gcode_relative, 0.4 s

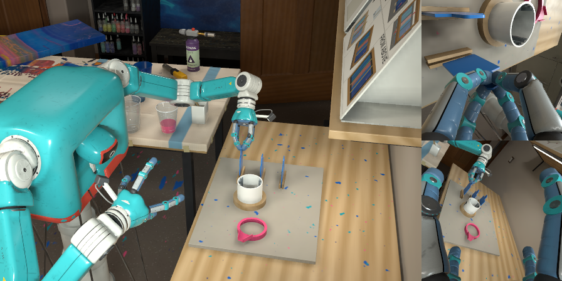R 383 -230 1176, 19 98 -7, 98 -19 -5, 126, tips 0 -73 123, 72 0 123, 0 72 123, -72 0 123. L 468 295 984, 6 -66 -75, 75 -46 47, 3, tips 0 8 122, 7 0 123, 0 -9 122, -8 0 122. Base. Camera 809 -1134 1907, -25 81 -52, 96 28 -2

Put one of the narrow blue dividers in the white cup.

T2 G91 G1 X12.3 Y-30.7 Z48.1 A0.2 B0.1 C20.6 S0.0
